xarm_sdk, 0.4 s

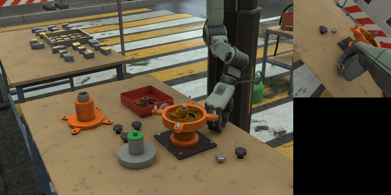R 474 286 797, 0 0 -100, 100 -7 0, 19, tips 20 40 146, 30 78 149, 8 78 148, -13 49 73. Base. Camera 1483 853 1440, -66 -62 -41, -67 74 -5
arm.set_servo_cartesian([474.3, 286.4, 797.4, 179.9, 0.0, 86.1])
arm.set_gripper_position(137)
arm.move_thumb(20.2, 40.0, 145.8)
arm.move_index(30.5, 77.5, 148.6)
arm.move_middle(7.6, 77.9, 148.0)
arm.move_ring(-13.2, 48.7, 73.2)
base.move(0.0, 0.0, 0.0)

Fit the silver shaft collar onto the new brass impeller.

arm.set_servo_cartesian([477.2, 285.4, 849.3, 179.9, 0.0, 87.0])
arm.set_gripper_position(22)
arm.move_thumb(21.1, 46.8, 144.9)
arm.move_index(29.3, 72.0, 147.9)
arm.move_middle(7.6, 73.8, 147.0)
arm.move_ring(-13.3, 50.5, 68.3)
